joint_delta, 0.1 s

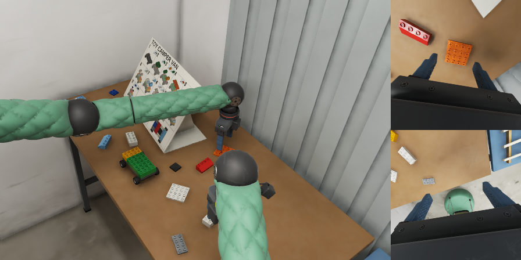R joints 63 36 -63 109 -108 106 -115, 733 -107 255, 0 0 -100, 0 -100 0, 110. L joints 58 21 -40 47 44 -93 135, 1026 342 68, -1 -1 -100, 83 55 -1, 77. Torso joints 728. Base. Camera 407 -499 993, 38 66 -65, 89 -46 5

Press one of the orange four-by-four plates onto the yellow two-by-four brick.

R500500500501500500500500 L502490499475492517495500 B500500500
